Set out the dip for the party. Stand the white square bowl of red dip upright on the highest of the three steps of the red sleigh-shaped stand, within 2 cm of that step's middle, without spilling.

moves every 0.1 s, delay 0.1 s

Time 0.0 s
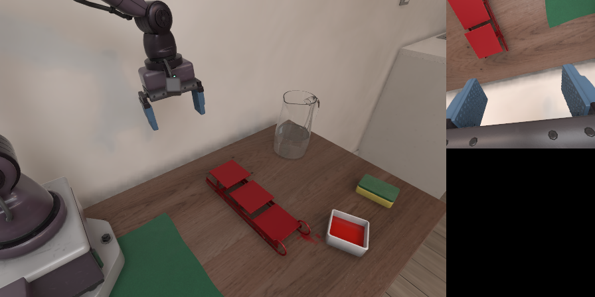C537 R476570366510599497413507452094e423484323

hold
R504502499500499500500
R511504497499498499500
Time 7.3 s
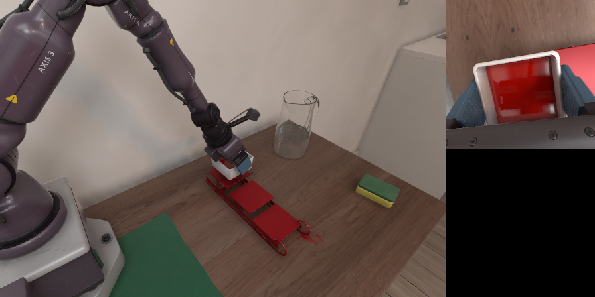C537 R508612382536589528562500421085e459504345

hold
R500499500
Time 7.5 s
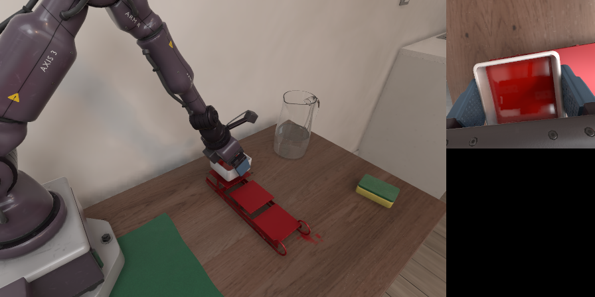C537 R507614382536589528562500422085e459505347

hold
R500500500
R500503500
R500505500
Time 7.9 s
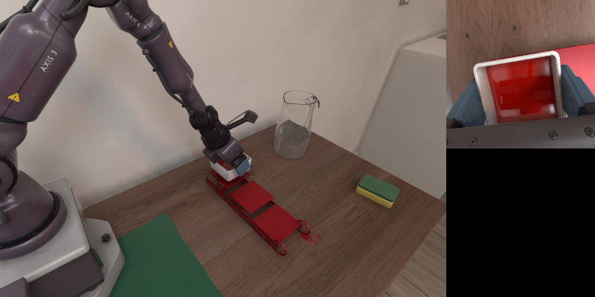C537 R507614382536589528562500422085e459505347

R500507500
R500508500
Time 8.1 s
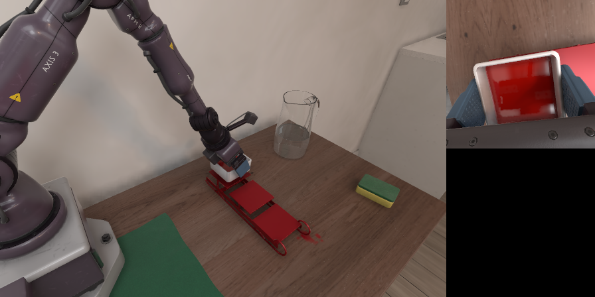C537 R507615382536589528562500422085e459506348

R500508500
R500506500
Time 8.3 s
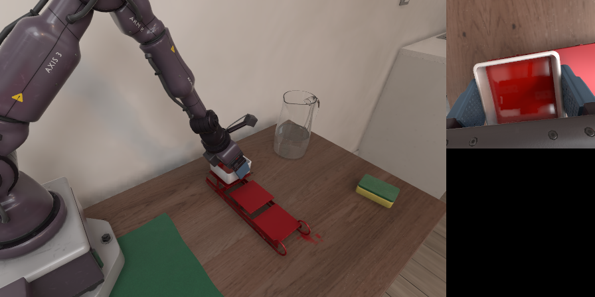C537 R507617382536589528562500422085e459507349

R499504500
R500502500
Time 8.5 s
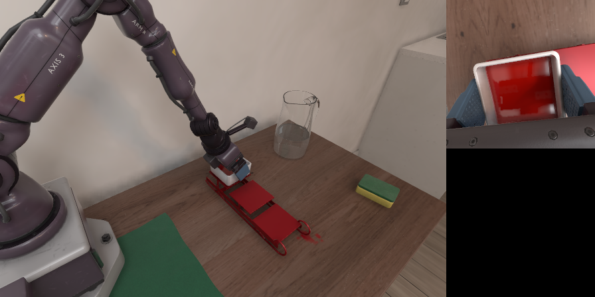C537 R507618382536589528562500422085e459508351

R499502500
hold
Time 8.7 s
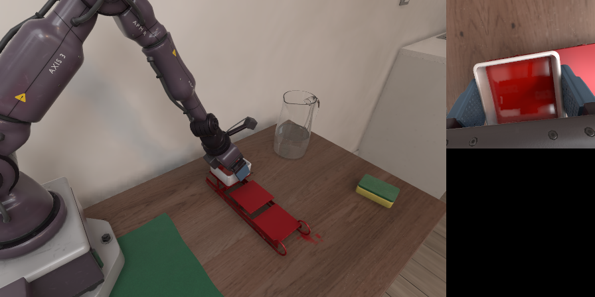C537 R508618382536589528562500422085e460509351

hold
R500499500
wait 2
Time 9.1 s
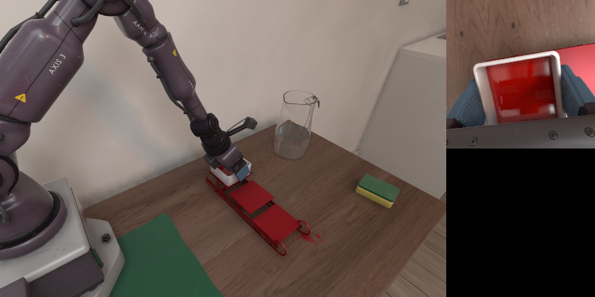C537 R508618382536589528562500422085e460508351

hold
hold
R500500500500500500510
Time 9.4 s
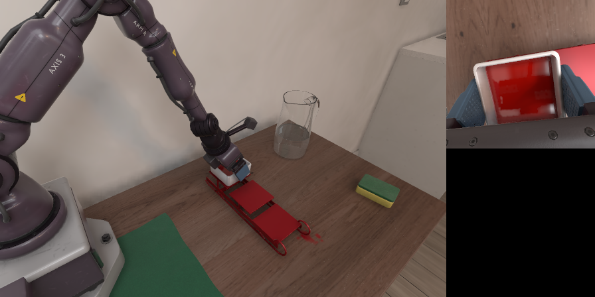C537 R508618382536589528562500422085e459509351

hold
hold
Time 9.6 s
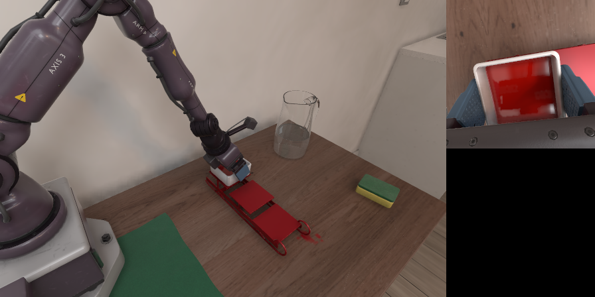C537 R508618382536589528562500422093e459509351

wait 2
R500496500
R499491499
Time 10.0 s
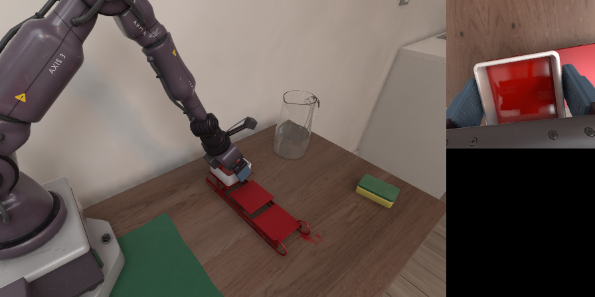C537 R508618382536589528562500422094e459508351

R499481499
R498472499
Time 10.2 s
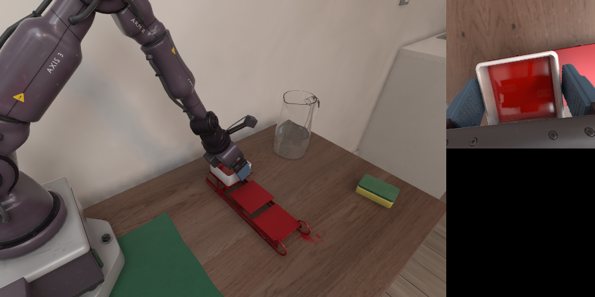C537 R507616382536589528562500422094e459507349

R495465495499500501500
R490463492
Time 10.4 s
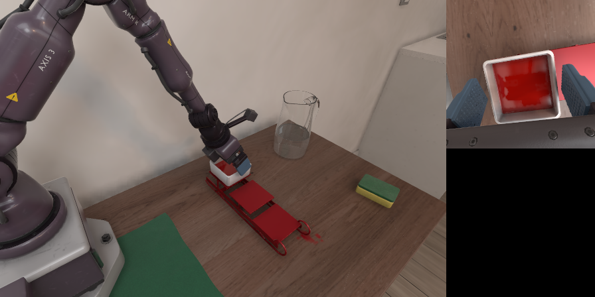C537 R507611382536589528562500422094e458503345

R485468488499500501500
R482477486498500502500
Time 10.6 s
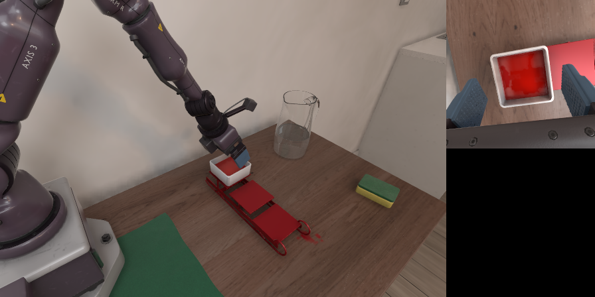C537 R505603380535589528562500422094e455498336

R485486488
R489493492
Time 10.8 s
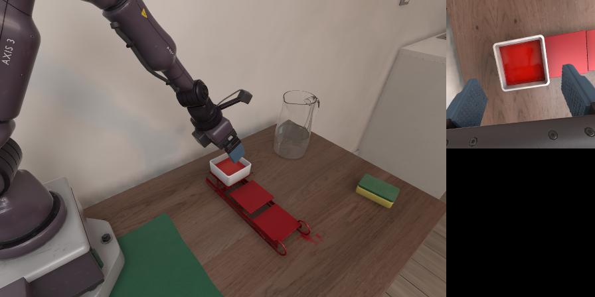C537 R501597377534590527562500421094e452495331

R494498496
R498500498500500501500
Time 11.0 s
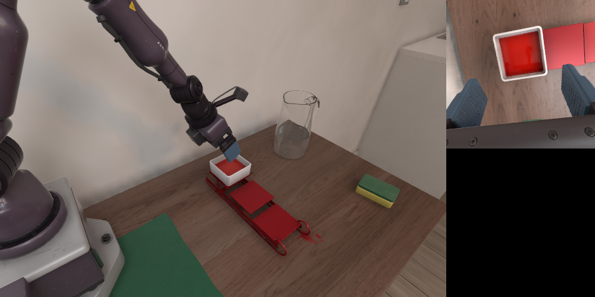C537 R499595376534590526562500422094e449493329

hold
hold
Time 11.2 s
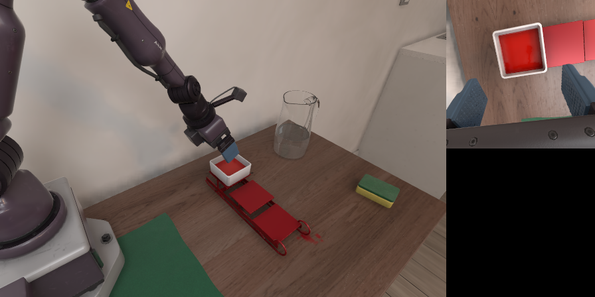C537 R498595375533591526562500422094e449493328

hold
hold
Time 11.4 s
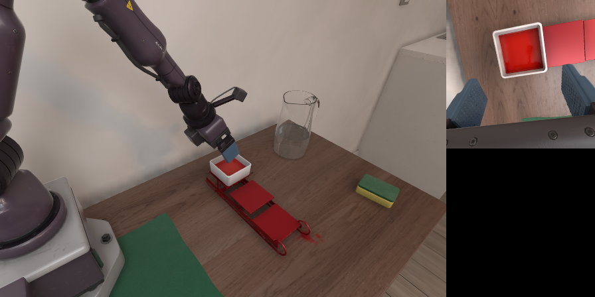C537 R498595375533591526562500422094e449493328

hold
hold
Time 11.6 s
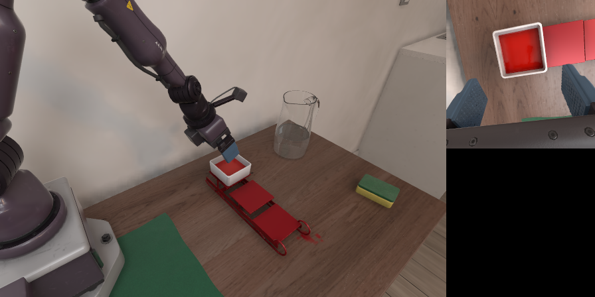C537 R498595375533591526562500422094e449493328

hold
hold
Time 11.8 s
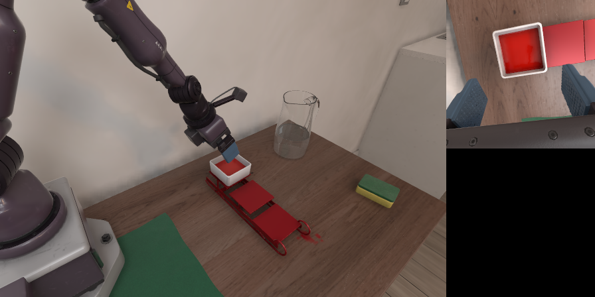C537 R498595375533591526562500422094e449493328

hold
hold
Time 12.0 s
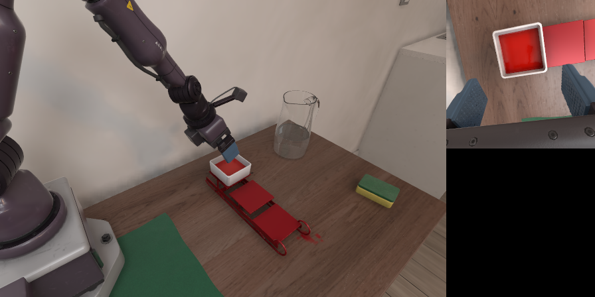C537 R498595375533591526562500422094e449493328

done
